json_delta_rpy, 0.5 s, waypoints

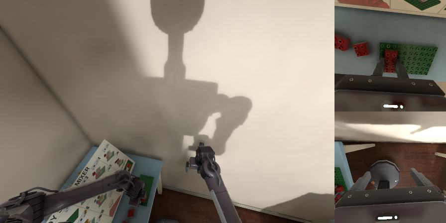R 422 -139 147, 0 0 -100, 0 -100 0, 110. L 282 186 28, 1 0 -100, 100 -9 1, 30. Base. Camera 138 10 872, 73 8 -68, 10 -99 0

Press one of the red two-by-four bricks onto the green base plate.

{"right": {"position": {"x": -1.2, "y": -0.3, "z": 0.4}, "rotation": {"roll": 0.0, "pitch": -0.1, "yaw": 0.0}}, "left": {"position": {"x": -0.9, "y": 0.3, "z": -0.6}, "rotation": {"roll": 0.0, "pitch": 0.1, "yaw": 0.0}, "grip": 0.45}}
